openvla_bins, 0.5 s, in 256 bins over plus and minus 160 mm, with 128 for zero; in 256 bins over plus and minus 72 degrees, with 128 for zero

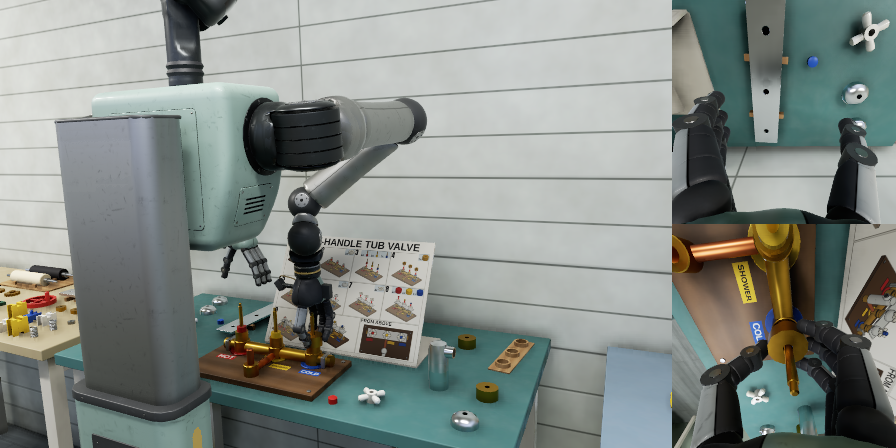R -53 259 1264, 7 98 21, 49 -21 85, 37, tips 0 -24 143, 23 23 145, 0 31 147, -23 15 144. L -271 153 1617, 4 98 18, -85 -6 52, 126, tips 0 76 145, 23 -73 146, 0 -74 147, -23 -75 147. Base. Camera 545, -4 -99 -17

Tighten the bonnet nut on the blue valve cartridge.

126 128 130 132 231 144 45 128 123 131 128 130 129 128 132 130 128 130 129 128 128 128 128 128 128 255 128 128 128 128 128 128 128 128 128 128 128 128 128 128 128
